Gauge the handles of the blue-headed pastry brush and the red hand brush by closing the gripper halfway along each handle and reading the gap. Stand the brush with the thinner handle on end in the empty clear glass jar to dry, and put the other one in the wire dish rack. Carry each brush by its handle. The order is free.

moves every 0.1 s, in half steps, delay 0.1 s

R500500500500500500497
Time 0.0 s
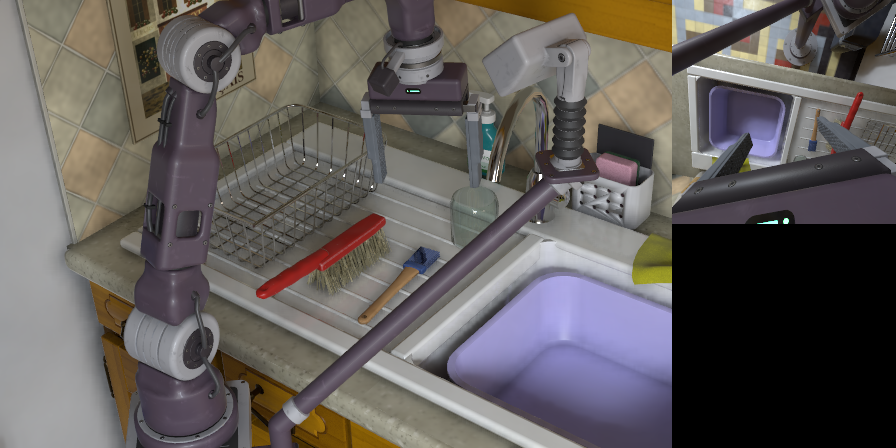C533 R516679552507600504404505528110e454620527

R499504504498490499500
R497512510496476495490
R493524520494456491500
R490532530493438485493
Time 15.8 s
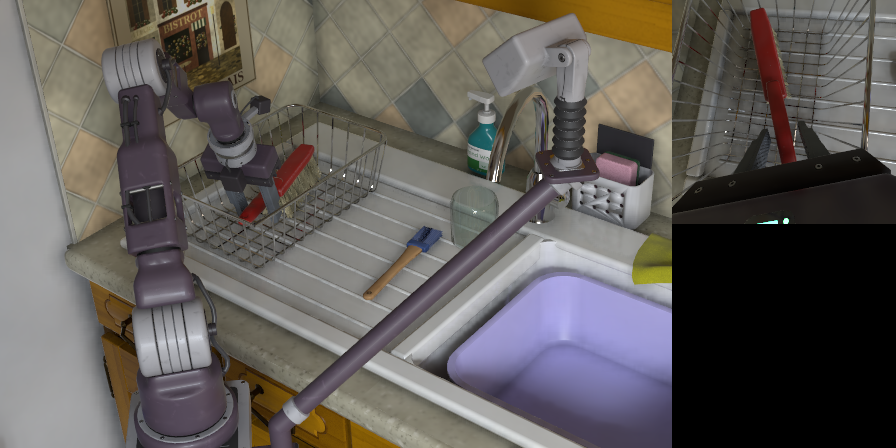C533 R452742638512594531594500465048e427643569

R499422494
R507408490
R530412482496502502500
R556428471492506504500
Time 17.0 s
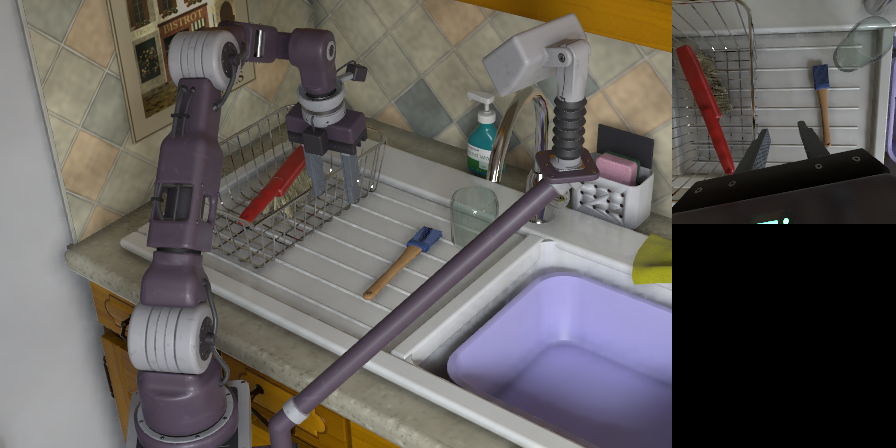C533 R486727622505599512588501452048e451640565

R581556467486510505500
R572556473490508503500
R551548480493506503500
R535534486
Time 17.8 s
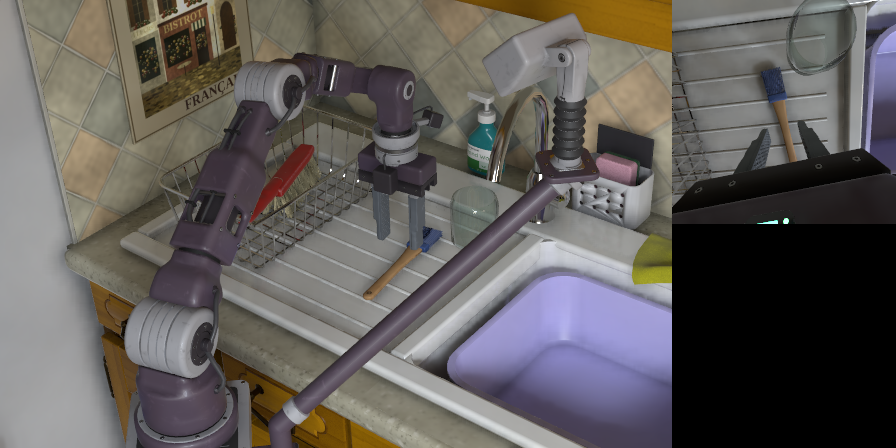C533 R508743613500600500583500444048e467654571

hold
hold
R498524499
R498546499
R498554499
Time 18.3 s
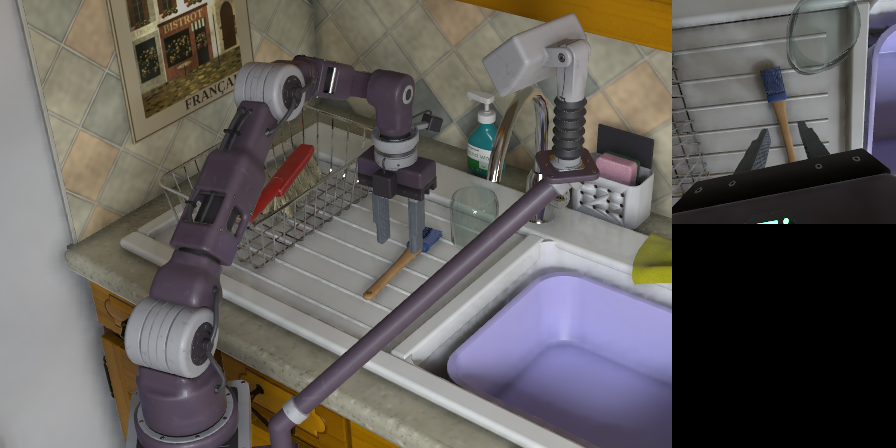C533 R508746613500600500583500444048e467654572

R498544499
R500528500
R500514500
R500506500
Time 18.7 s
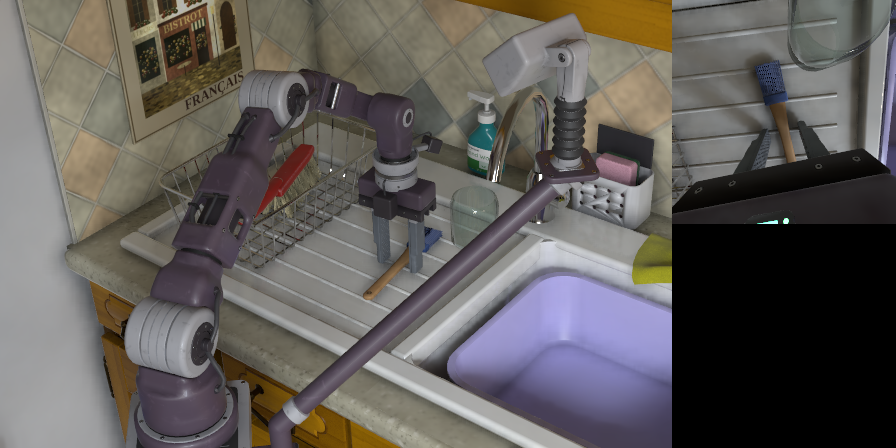C533 R508753613500600500583500444048e468658574

hold
hold
R500498500500500500460
R500498500500500500460
R500500500500500500460
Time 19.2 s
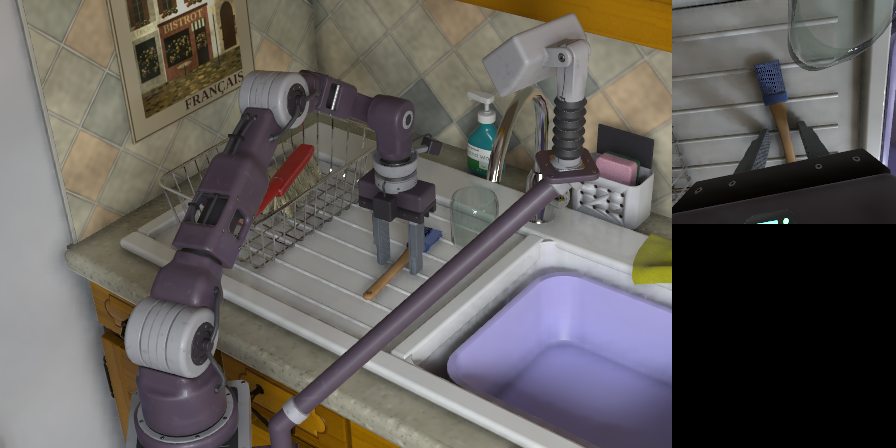C533 R507754613500600500583500444048e468658574

hold
R500500500500500500474
hold
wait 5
R503474502508502496500
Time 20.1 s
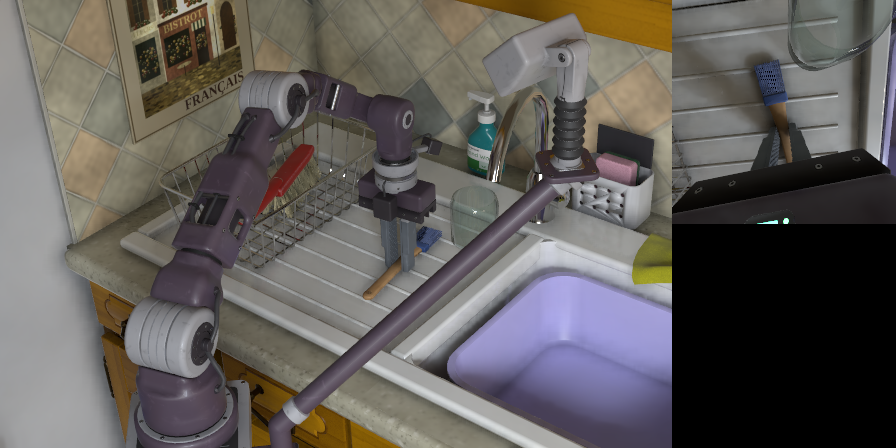C533 R507754613500600500583500444018e468658574

R504444505520504490500
R506414509532504483500
R511398513539506481500
R520398517544508477500
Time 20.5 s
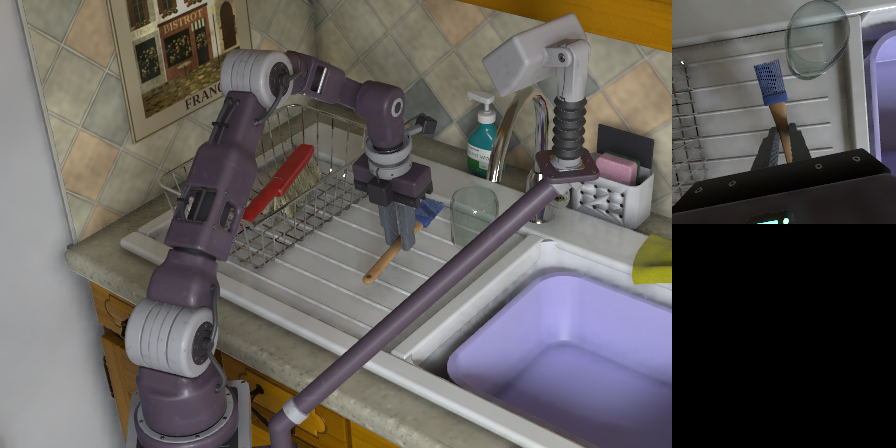C533 R509738615511597520581503442018e462643564

R525414520545510476500
R530430520544512473500
R533438519543512472500
R535446520542510469500
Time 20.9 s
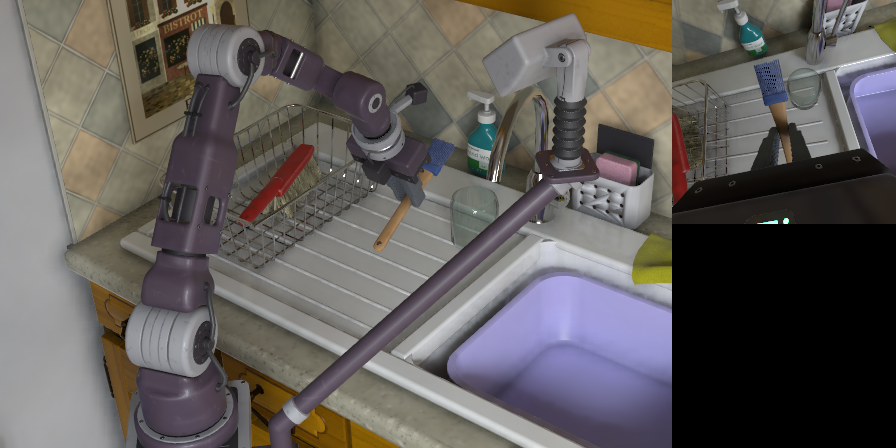C533 R514724618528585545578507438018e457634556

R538448523541512468500
R542450521537512465500
R544454522534512463500
R545458520533512462500
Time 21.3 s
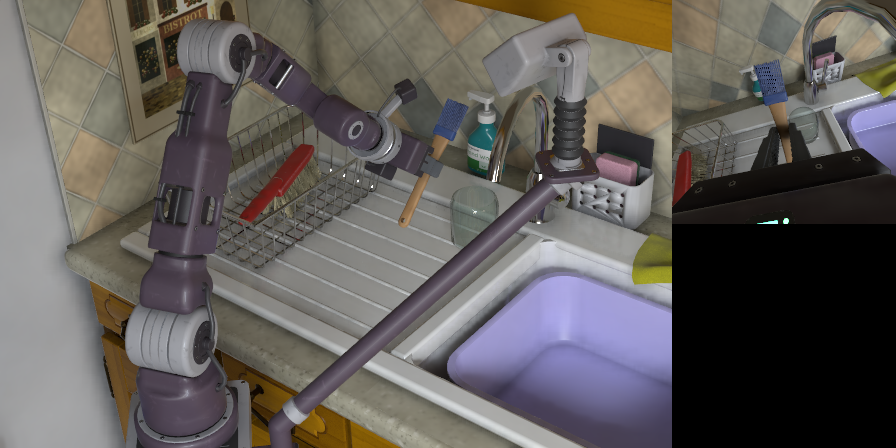C533 R522713623549561562575507434018e455630551

R549462521531514461500
R562464527532514459500
R571468532529516460500
R566478528525514466500
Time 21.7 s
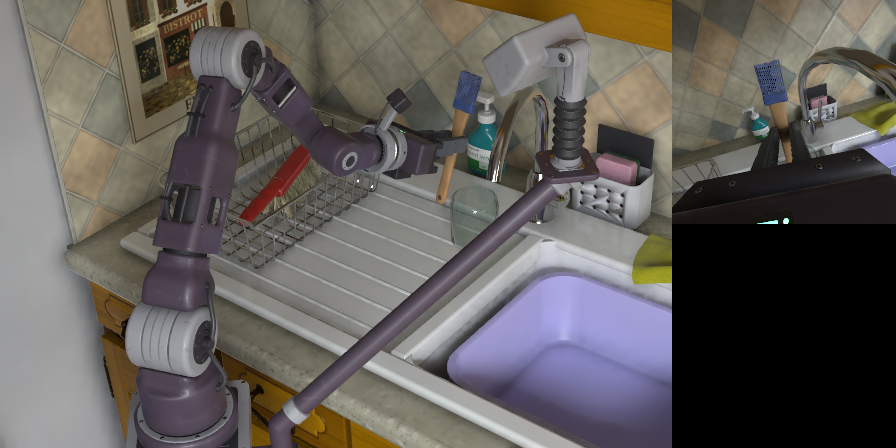C533 R533706628569530566569502428018e457636558

R549490521518510476500
R527496510509504487500
hold
hold
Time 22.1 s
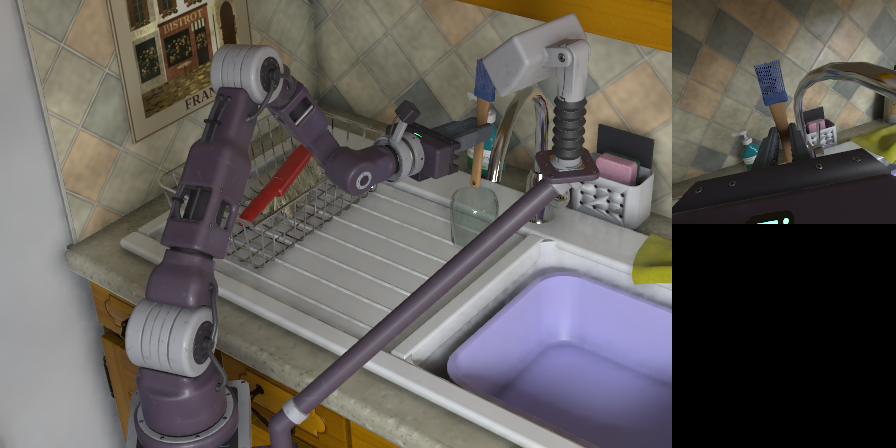C533 R542704631575512565565500424018e461645567

hold
R503520502
R505540504
R505560504
R506568502
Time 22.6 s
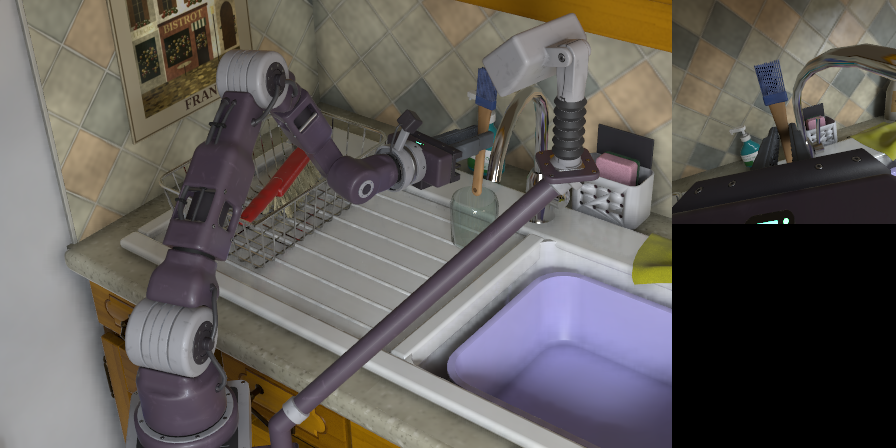C533 R542709632575512565565500424018e463648569

R508570503
R506568505
R505554504
R502536501500500500500
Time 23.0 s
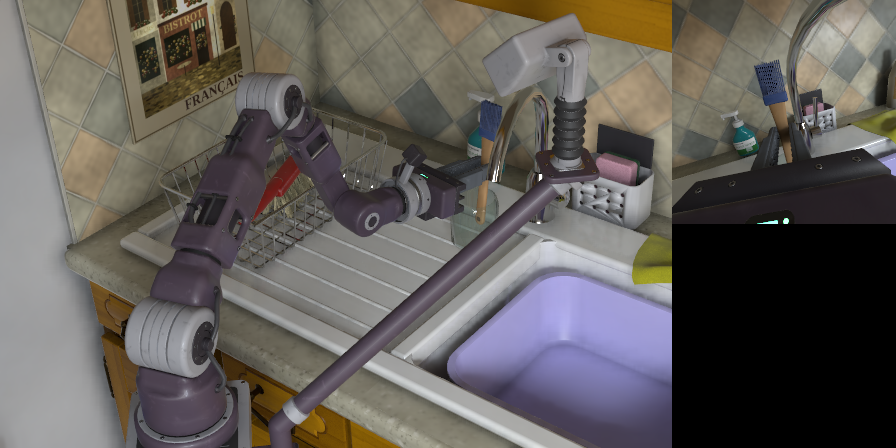C533 R544724632575512565565500424018e468661576

R502522501
R502516501
R502510501
R500506500500500500517
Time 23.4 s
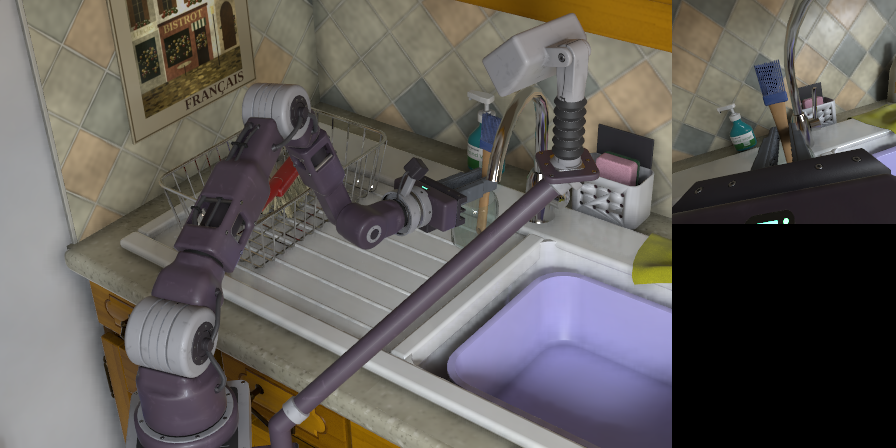C533 R544728633575512565565500424018e468664578

R500504500
hold
hold
hold
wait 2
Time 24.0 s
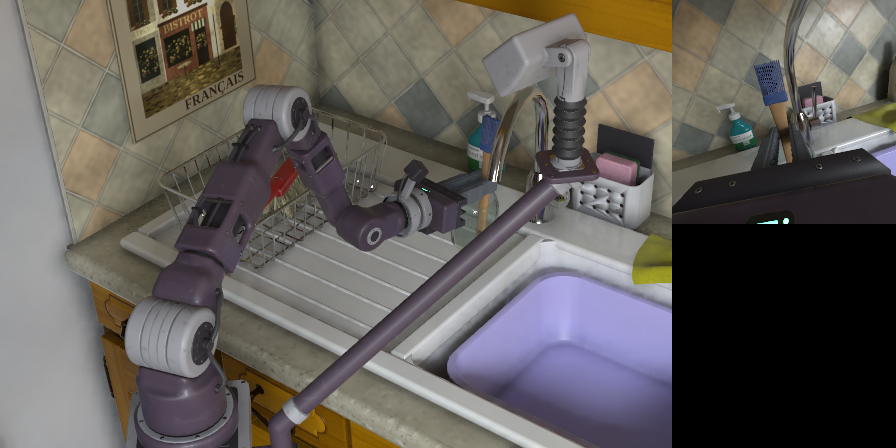C533 R544728633575512565565500424018e468665578

hold
hold
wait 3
R483492485
R467484471500500500516
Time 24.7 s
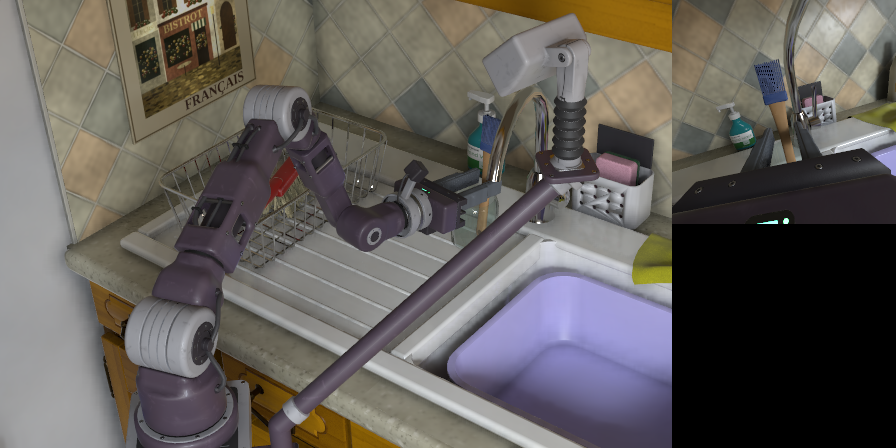C533 R544728633575512565565500424035e469665578

R450474456
R442462451500500500540
R442450451500500500540
R449444458501500498540
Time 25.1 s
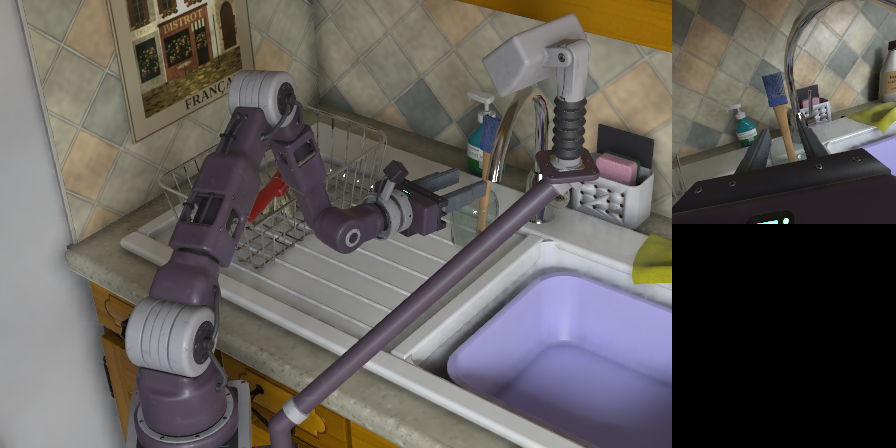C533 R535723625575513565565500424057e464657575

R464452469501502498534
R477466481
R489484492500500500500
R495494496
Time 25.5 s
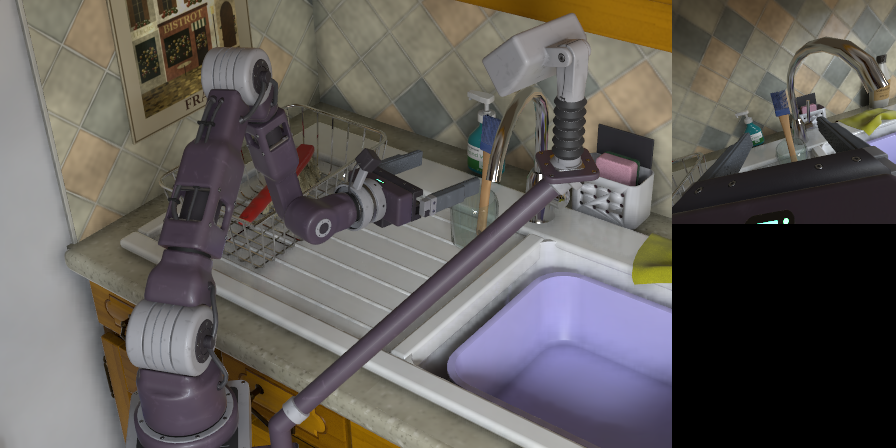C533 R527714618576512564565500424110e457647570

hold
hold
hold
hold
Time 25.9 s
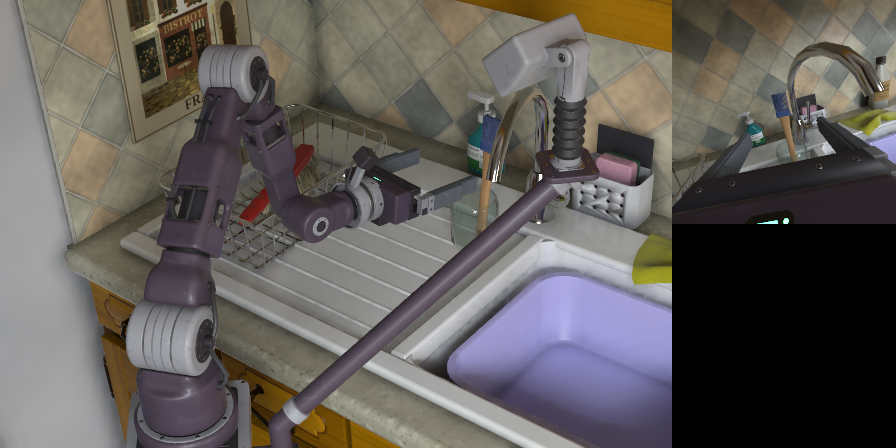C533 R526713617575512564565500424110e457646570

hold
hold
hold
hold
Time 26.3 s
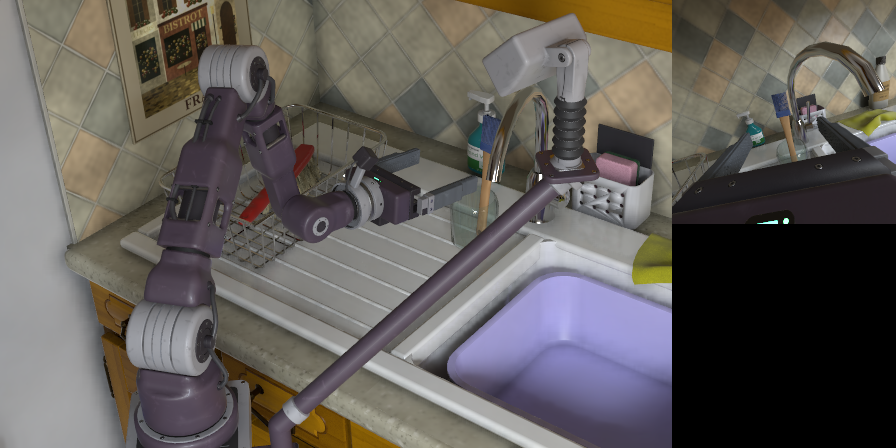C533 R526713617575512564565500424110e457646570

hold
hold
hold
hold
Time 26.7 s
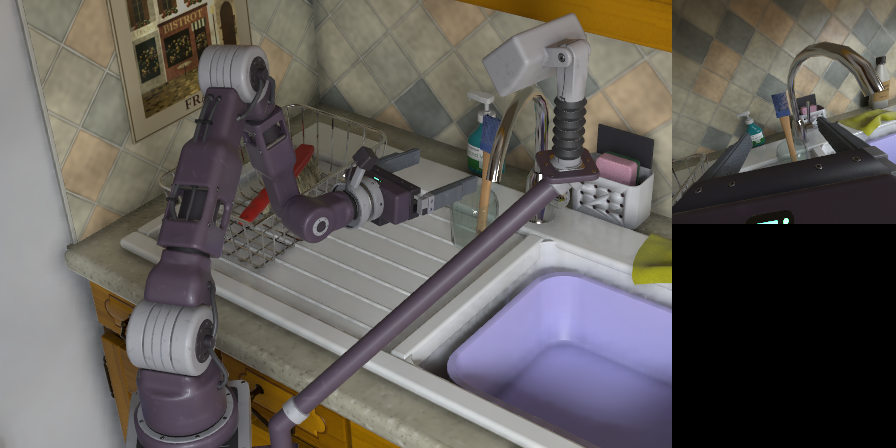C533 R526713617575512564565500424110e457646570

done
